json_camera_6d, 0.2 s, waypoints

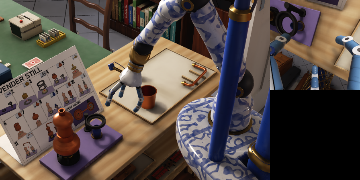R -50 47 1672, -32 85 43, 76 -4 65, 109, tips 0 -68 147, 51 30 147, -52 29 146. Base. Camera 1221, 0 -78 -63
{"arm": {"position": [-0.050, 0.047, 1.672], "rotation": [-0.566, -0.532, 0.630, 0.760, -0.040, 0.649], "gripper": 0.109, "thumb": [0.000, -0.068, 0.147], "index": [0.051, 0.030, 0.147], "middle": [-0.052, 0.029, 0.146]}, "base": [0.000, 0.000, 0.000]}

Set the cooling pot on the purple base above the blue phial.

{"arm": {"position": [-0.022, 0.025, 1.698], "rotation": [-0.657, -0.492, 0.570, 0.719, -0.184, 0.670], "gripper": 0.106, "thumb": [0.000, -0.061, 0.147], "index": [0.052, 0.031, 0.146], "middle": [-0.053, 0.030, 0.146]}, "base": [0.000, 0.000, 0.000]}
